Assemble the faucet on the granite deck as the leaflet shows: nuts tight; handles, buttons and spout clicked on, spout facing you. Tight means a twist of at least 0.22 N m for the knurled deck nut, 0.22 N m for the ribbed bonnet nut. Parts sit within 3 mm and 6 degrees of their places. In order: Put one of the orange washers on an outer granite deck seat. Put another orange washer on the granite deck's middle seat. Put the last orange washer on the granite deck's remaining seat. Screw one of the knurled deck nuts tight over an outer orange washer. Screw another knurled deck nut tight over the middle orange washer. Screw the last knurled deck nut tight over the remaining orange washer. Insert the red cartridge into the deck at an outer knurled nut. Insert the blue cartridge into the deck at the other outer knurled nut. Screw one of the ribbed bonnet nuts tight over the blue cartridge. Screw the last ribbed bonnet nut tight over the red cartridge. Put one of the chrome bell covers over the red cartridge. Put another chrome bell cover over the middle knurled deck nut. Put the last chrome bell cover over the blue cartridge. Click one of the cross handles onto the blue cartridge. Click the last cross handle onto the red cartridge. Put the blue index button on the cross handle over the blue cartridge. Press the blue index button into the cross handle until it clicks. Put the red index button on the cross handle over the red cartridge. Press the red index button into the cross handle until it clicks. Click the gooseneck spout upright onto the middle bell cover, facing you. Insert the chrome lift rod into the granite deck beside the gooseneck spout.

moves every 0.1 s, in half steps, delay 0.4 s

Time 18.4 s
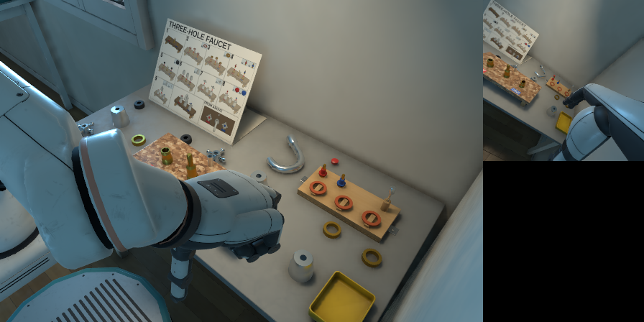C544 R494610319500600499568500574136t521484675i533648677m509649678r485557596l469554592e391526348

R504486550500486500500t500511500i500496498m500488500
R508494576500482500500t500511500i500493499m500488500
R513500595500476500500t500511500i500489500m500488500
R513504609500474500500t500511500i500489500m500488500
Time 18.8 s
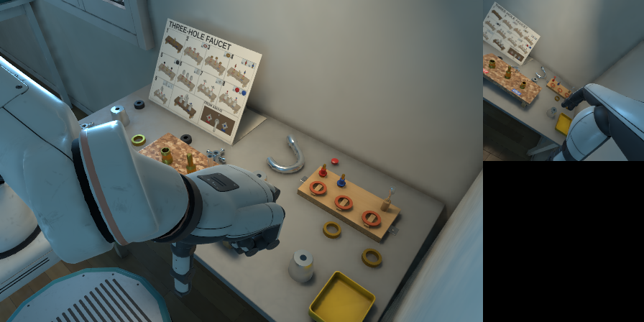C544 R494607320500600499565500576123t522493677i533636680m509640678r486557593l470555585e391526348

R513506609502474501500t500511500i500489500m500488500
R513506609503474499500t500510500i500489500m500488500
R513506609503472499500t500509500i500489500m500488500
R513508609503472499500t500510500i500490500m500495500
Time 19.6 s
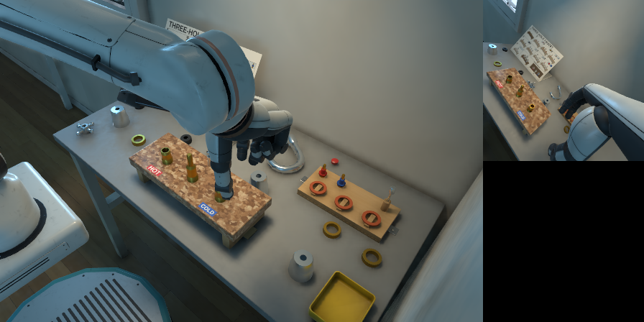C544 R500608361500600499534501594069t522520677i533611678m509608678r486557593l470555585e394526354

R513508609503474499500t500502500i500499500m501500500r500500501l501500500
R514508607503474499500m500501500r500500501
R513508609503474499500
R514508607504474500500
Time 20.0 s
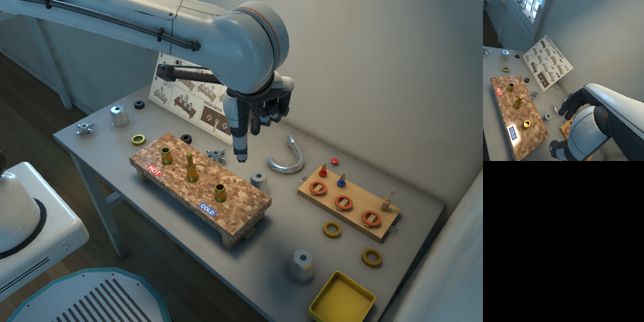C544 R503610385500600499515501599061t522524677i533607678m509606678r486557593l470555585e401528358

R514508607503474499500
R513508609503474499500
R513508609503474499500
R513510604503474499500
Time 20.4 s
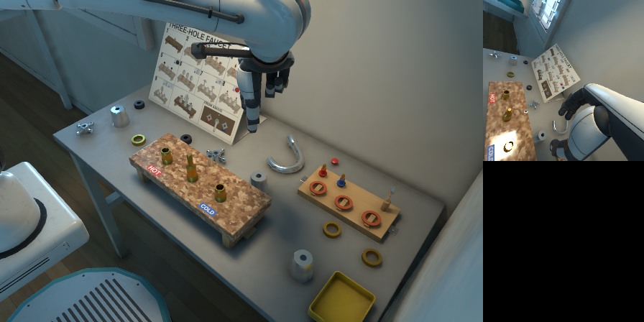C544 R506612409500600499494501600058t521527677i533606678m509607678r486557594l470555585e411532365

R514512598503476499500
R511512584503478499500
R509514565503484499500
R504516541503488499500
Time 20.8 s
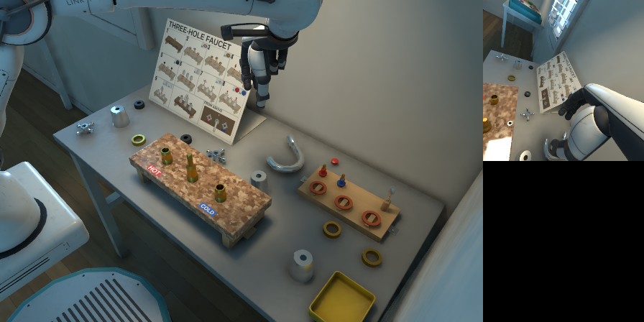C544 R509614429499600499477501597058t521527677i533606678m509607678r486557594l470555585e423540374

R501522518503492499500
R499518502503496499500
R499506497
hold
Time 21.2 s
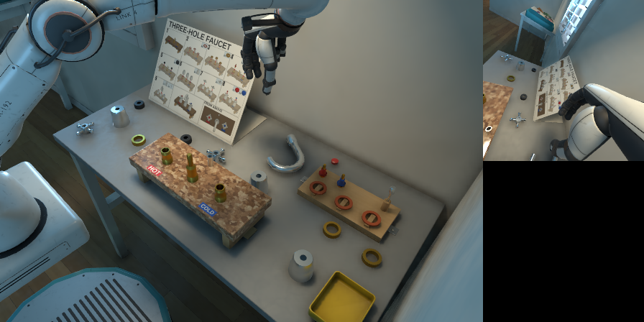C544 R512618450499600499460501592058t521527677i533606678m509607678r486557594l470555585e433552384

hold
hold
hold
hold
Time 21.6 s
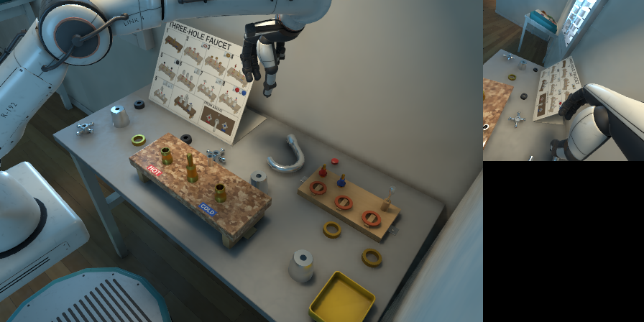C544 R512621451500600500457500590058t521527677i533606678m509607678r486557594l470555585e435555386

R496498498
R496496498
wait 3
B499496501
B498484502
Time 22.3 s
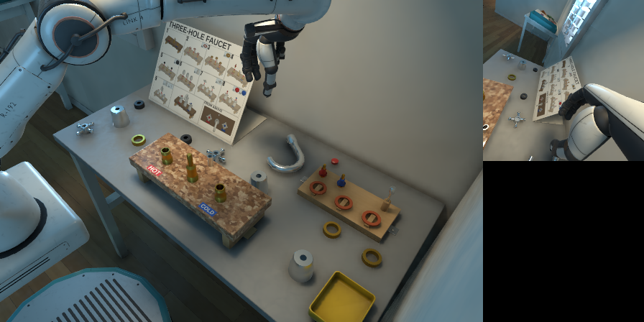C544 R512621451500600500457500590058t521527677i533606678m509607678r486557594l470555585e435554386

B496469504
B495457506
B493448507
B493443507
B493443508
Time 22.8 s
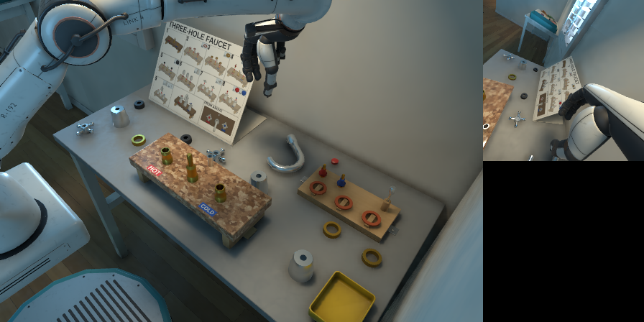C544 R513620450500600499457501590058t521527677i533606678m509607678r486557594l470555585e436554384

B494448507
B495458505
R495498502 B496470504
B498485502
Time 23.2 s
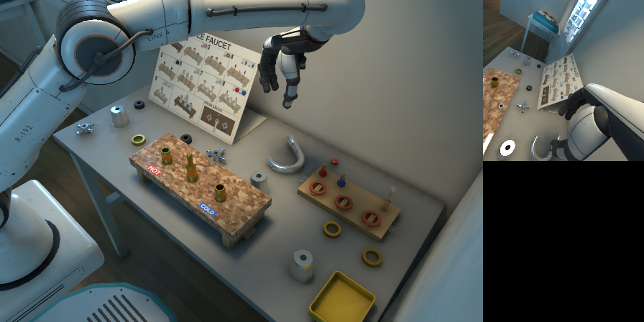C544 R525620436500600500455500589058t521527677i533606678m509607678r486557594l470555585e450554369

hold
hold
hold
hold
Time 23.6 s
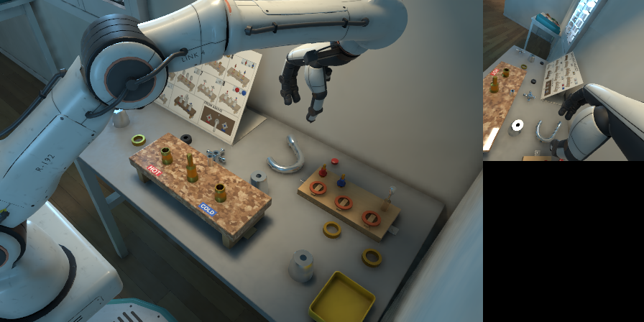C544 R537621423499600500454500589058t521527677i533606678m509607678r486557594l470555585e462554356

hold
hold
hold
R498504499
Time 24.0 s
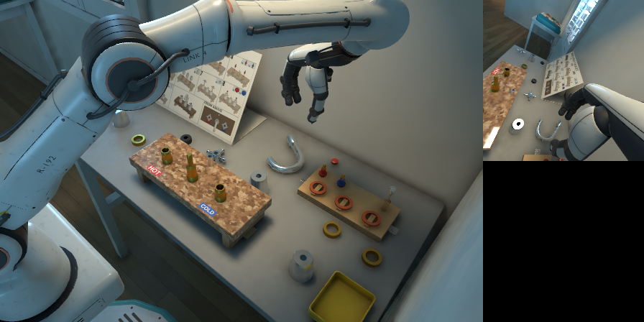C544 R537621423500600500453500589058t521527677i533606678m509607678r486557594l470555585e462554355

R498514499e502518501
R498530499e500536500
R496544498e500544500
R496552498e500544500
R498548499e502544501
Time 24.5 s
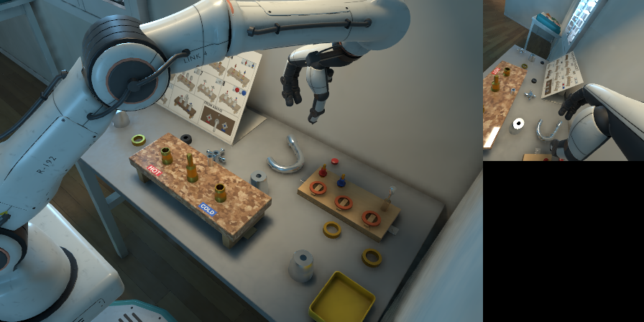C544 R537621423500600500454500589058t521527677i533606678m509607678r486557594l470555585e462554355

R498542499e502544501
R498534499e500542500
R498536499e500542500
R498540499e502544501
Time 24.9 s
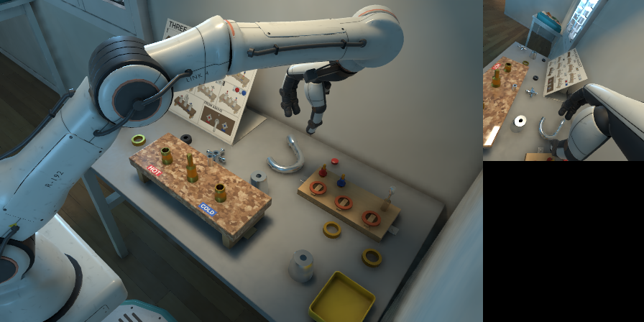C544 R537630423500600500453500589058t521527677i533606678m509607678r486557594l470555585e462562355

R498540499e502544501
R498540499e500542500
R498534499e500542500
R498520499e500536500
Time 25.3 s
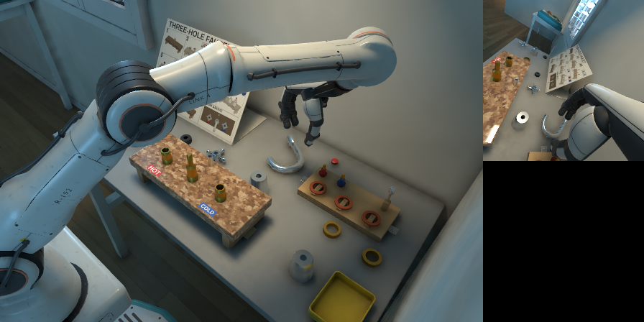C544 R537640423500600500454500589058t521527677i533606678m509607678r486557594l470555585e462572355

Re500520500
hold
hold
hold
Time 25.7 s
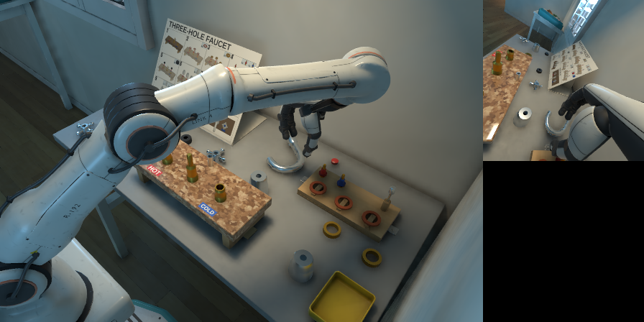C544 R537649423500600500454500589058t521527677i533606678m509607678r486557594l470555585e462581355

hold
R498484499
R499472497500502500500
R508482488500504500500
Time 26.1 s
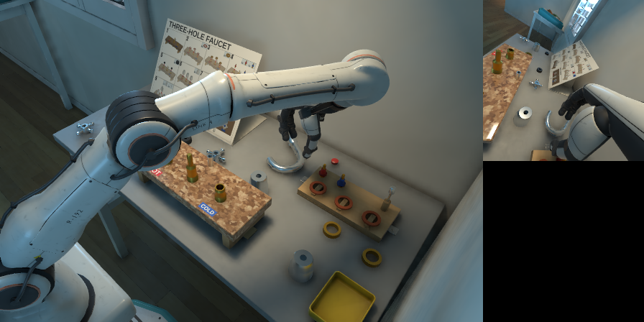C544 R537649423500600500454500589058t521527677i533606678m509607678r486557594l470555585e462583355

R522504477500506500500
R539532466500508500500
R548550457500508500500
R550564453500510500500
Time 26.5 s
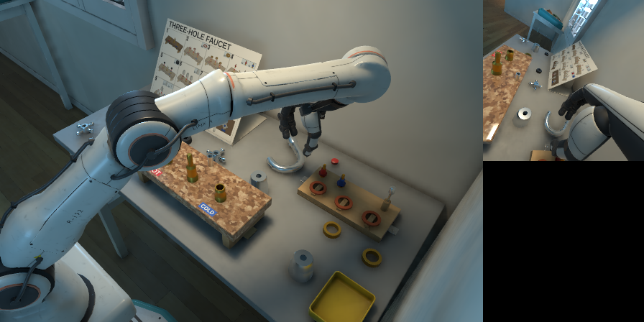C544 R537646423500600500454500589058t521527677i533606678m509607678r486557594l470555585e462583355

R548570457501510498500
R533568469501508498500
R514560485501508498500
R503546495
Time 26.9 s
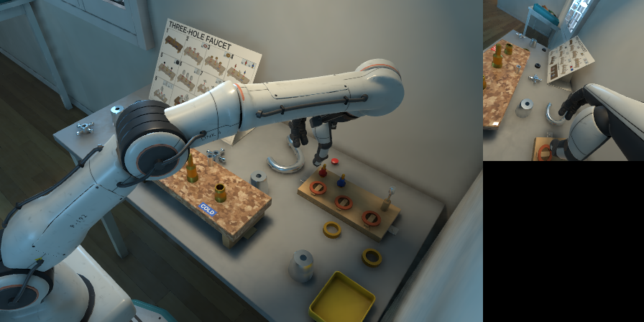C544 R545652416500600500459500591058t521527677i533606678m509607678r486557594l470555585e467587352

R498530499499502497500
R497516501
R497506501
hold
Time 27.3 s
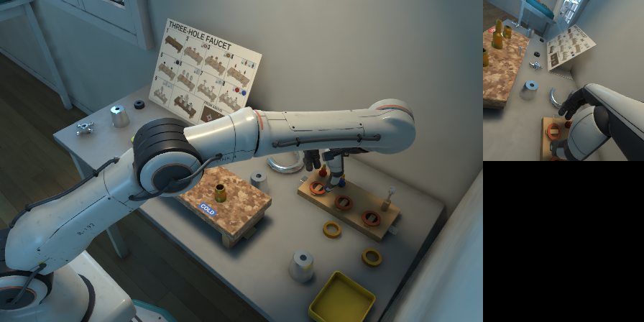C544 R552667410499600500465499594058t521527677i533606678m509607678r486557594l470555585e471592350

R498498499
hold
hold
R499500502
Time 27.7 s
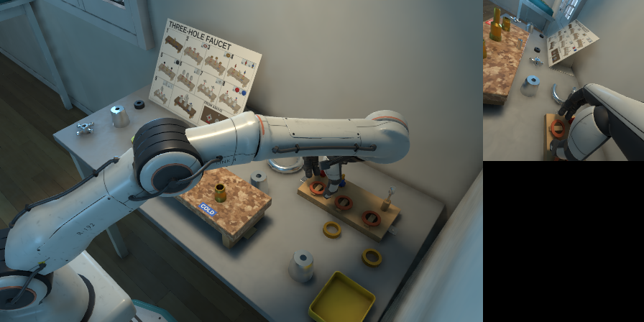C544 R553672410500600500466500594058t521527677i533606678m509607678r486557594l470555585e471592350

R499502506
R500502509
R500502509
R501504507
R500506504
R498508499
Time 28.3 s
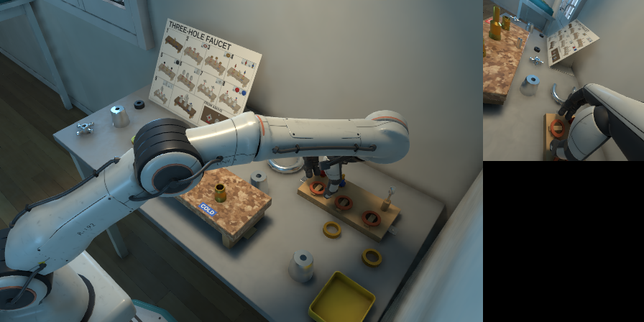C544 R553672410500600500466500594058t521527677i533606678m509607678r486557594l470555585e471593350

R496510498
R498510499
R500510500
R498508499
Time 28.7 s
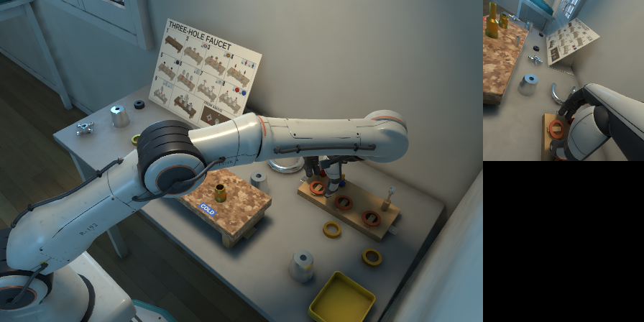C544 R553674412500600500466500594058t521527677i533606678m509607678r486557594l470555585e472594351

R498506499
R498504499
R498506499
R498506499
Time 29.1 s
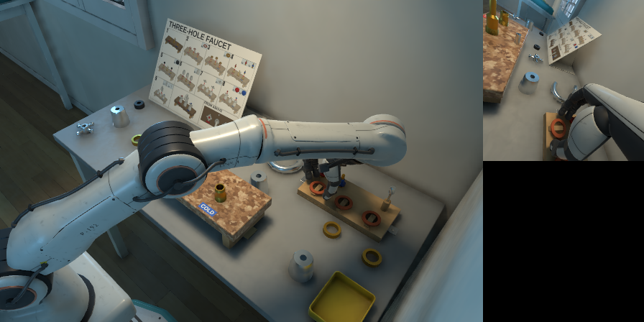C544 R553676412500600500466500594058t521527677i533606678m509607678r486557594l470555585e473595351

R498504499
R497504501
R497504501
R498506499
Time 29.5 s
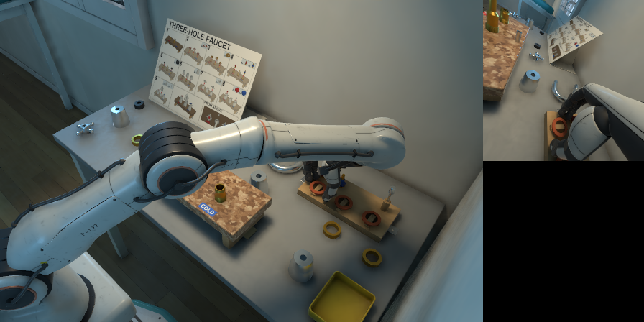C544 R553678412500600500466500594058t521527677i533606678m509607678r486557594l470555585e473595351

R498498499
hold
hold
hold
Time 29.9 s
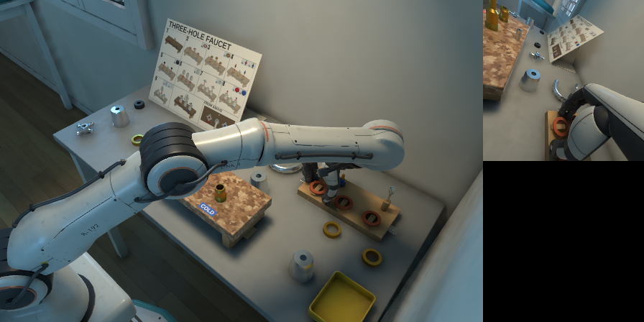C544 R553680412500600500466500594058t521527677i533606678m509607678r486557594l470555585e473596351

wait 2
Rt500501500i500498500m500499500
Rt500505500i500495500m500495500
Ri500495500
Rt500505500i500495500m500495500
Rt500505500i500494500m500495500
Rt500505500i500494500m500495500
Rt500505500i500494500m500495500
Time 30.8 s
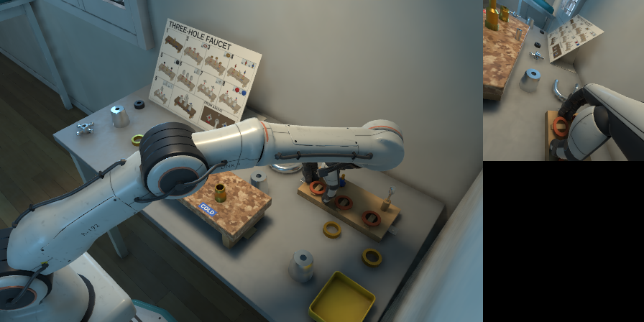C544 R553680412500600500466500594055t522528677i533604678m509605678r486557594l470555585e473596351

Rt500501500i500499500m500495500
Rt500504499i500498499m500499500
Rt500508498i500497499m500499499r500501497l500501498
Rt500512497i500495498m500497498r500500496l501500496
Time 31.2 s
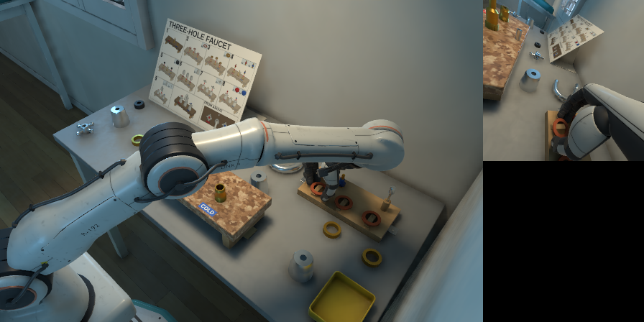C544 R553679412500600500466500594042t522533677i533596678m509598678r486557594l470555585e473596351

Ri499495499r500500496l501500496
Rt501510498i499494499m500495498r500500496l501501496
Rr500500496l501501496
Rr500501496
Rm500495499r500501496l500501497
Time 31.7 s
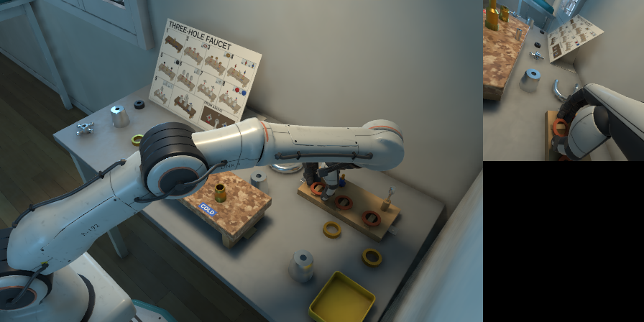C544 R553680412500600500466500594039t521535676i534595678m509597678r486557591l470556583e473596351

R498484499r500501496l500501497
R496466498
R487458500r500501497l500501497
R470462503
